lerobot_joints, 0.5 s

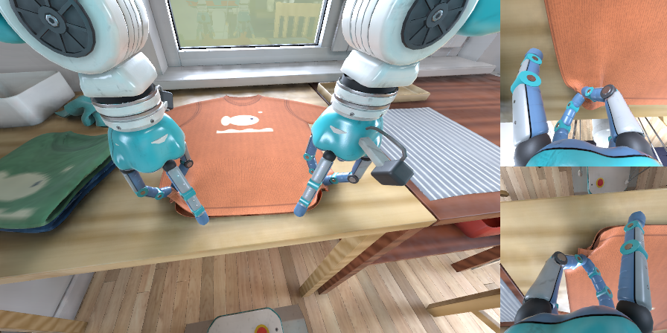R joints 66 48 -83 122 68 -78 48, 335 -162 27, -1 0 -100, 76 65 0, 0, tips 0 -3 119, 81 0 120, 0 5 119, -76 0 122. L joints 77 34 -91 111 -106 73 45, 351 88 27, -1 1 -100, 65 -76 -1, 0, tips 0 4 120, 76 0 122, 0 -6 118, -78 0 121. Torso joints 401. Base. Head -8 45. Camera 158 -11 255, 70 -10 -71, -14 -99 0
{"right_j1.pos": 65.7, "right_j2.pos": 48.2, "right_j3.pos": -83.2, "right_j4.pos": 121.5, "right_j5.pos": 67.8, "right_j6.pos": -78.2, "right_j7.pos": 48.3, "right_grip.pos": 0, "right_thumb_x.pos": 0.0, "right_thumb_y.pos": -2.7, "right_thumb_z.pos": 118.9, "right_index_x.pos": 80.9, "right_index_y.pos": 0.0, "right_index_z.pos": 120.1, "right_middle_x.pos": 0.0, "right_middle_y.pos": 5.4, "right_middle_z.pos": 119.2, "right_ring_x.pos": -75.9, "right_ring_y.pos": 0.0, "right_ring_z.pos": 121.8, "left_j1.pos": 77.3, "left_j2.pos": 34.5, "left_j3.pos": -91.2, "left_j4.pos": 110.9, "left_j5.pos": -106.4, "left_j6.pos": 73.0, "left_j7.pos": 45.0, "left_grip.pos": 0, "left_thumb_x.pos": 0.0, "left_thumb_y.pos": 4.5, "left_thumb_z.pos": 119.8, "left_index_x.pos": 75.6, "left_index_y.pos": 0.0, "left_index_z.pos": 121.7, "left_middle_x.pos": 0.0, "left_middle_y.pos": -5.5, "left_middle_z.pos": 118.3, "left_ring_x.pos": -78.3, "left_ring_y.pos": 0.0, "left_ring_z.pos": 121.1, "t1.pos": 400.8, "forward.pos": 0.0, "left.pos": 0.0, "turn_left.pos": 0.0, "pan.pos": -8.0, "tilt.pos": 45.0}

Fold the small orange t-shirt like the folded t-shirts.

{"right_j1.pos": 68.5, "right_j2.pos": 49.8, "right_j3.pos": -80.6, "right_j4.pos": 123.5, "right_j5.pos": 72.1, "right_j6.pos": -80.3, "right_j7.pos": 48.2, "right_grip.pos": 0, "right_thumb_x.pos": 0.0, "right_thumb_y.pos": 17.7, "right_thumb_z.pos": 101.2, "right_index_x.pos": 84.3, "right_index_y.pos": 0.0, "right_index_z.pos": 117.5, "right_middle_x.pos": 0.0, "right_middle_y.pos": -25.0, "right_middle_z.pos": 88.9, "right_ring_x.pos": -75.5, "right_ring_y.pos": 0.0, "right_ring_z.pos": 121.9, "left_j1.pos": 79.8, "left_j2.pos": 36.3, "left_j3.pos": -88.7, "left_j4.pos": 112.8, "left_j5.pos": -102.7, "left_j6.pos": 74.9, "left_j7.pos": 44.5, "left_grip.pos": 0, "left_thumb_x.pos": 0.0, "left_thumb_y.pos": -18.4, "left_thumb_z.pos": 99.7, "left_index_x.pos": 75.7, "left_index_y.pos": 0.0, "left_index_z.pos": 121.6, "left_middle_x.pos": 0.0, "left_middle_y.pos": 24.1, "left_middle_z.pos": 89.9, "left_ring_x.pos": -78.2, "left_ring_y.pos": 0.0, "left_ring_z.pos": 121.2, "t1.pos": 400.8, "forward.pos": 0.0, "left.pos": 0.0, "turn_left.pos": 0.0, "pan.pos": -8.2, "tilt.pos": 44.9}
